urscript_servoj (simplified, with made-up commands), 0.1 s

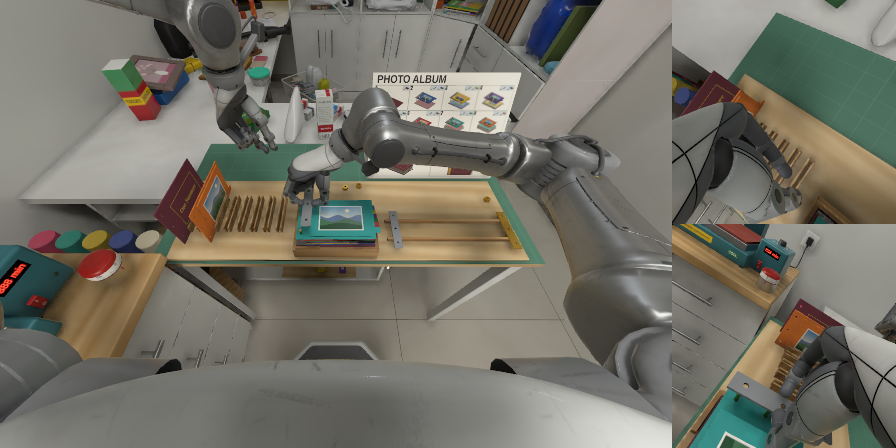R joints 67 41 -60 127 83 -57 7, 462 67 140, -11 12 -99, 1 99 12, 6, tips 17 35 123, 19 66 124, 7 47 71, -11 46 63. L joints 117 62 -116 99 -67 68 -63, 572 159 217, -15 -51 -85, -34 -78 53, 4, tips 16 -35 135, 17 -65 136, 7 -46 79, -11 -44 71. Torso joints 621. Base. Head 0 55. Camera 128 1 540, 57 0 -82, 0 -100 0
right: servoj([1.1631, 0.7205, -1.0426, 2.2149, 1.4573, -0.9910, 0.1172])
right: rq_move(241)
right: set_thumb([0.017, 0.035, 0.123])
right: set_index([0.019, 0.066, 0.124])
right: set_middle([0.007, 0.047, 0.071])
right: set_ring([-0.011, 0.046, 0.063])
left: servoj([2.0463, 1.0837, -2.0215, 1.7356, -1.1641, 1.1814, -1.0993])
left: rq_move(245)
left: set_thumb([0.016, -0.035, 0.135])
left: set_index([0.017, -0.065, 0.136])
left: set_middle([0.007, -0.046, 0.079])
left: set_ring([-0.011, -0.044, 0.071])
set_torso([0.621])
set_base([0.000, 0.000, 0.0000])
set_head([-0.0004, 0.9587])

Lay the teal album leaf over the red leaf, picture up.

right: servoj([1.1537, 0.6720, -1.0734, 2.1932, 1.3860, -0.9790, 0.1353])
right: rq_move(255)
right: set_thumb([0.017, 0.039, 0.121])
right: set_index([0.020, 0.061, 0.122])
right: set_middle([0.007, 0.047, 0.072])
left: servoj([2.1444, 1.1332, -2.1300, 1.8663, -1.3814, 1.2058, -0.8231])
left: rq_move(244)
left: set_index([0.017, -0.065, 0.135])
left: set_middle([0.007, -0.047, 0.079])
left: set_ring([-0.011, -0.044, 0.070])
set_torso([0.622])
set_base([0.000, 0.000, 0.0004])
set_head([-0.0009, 0.9576])
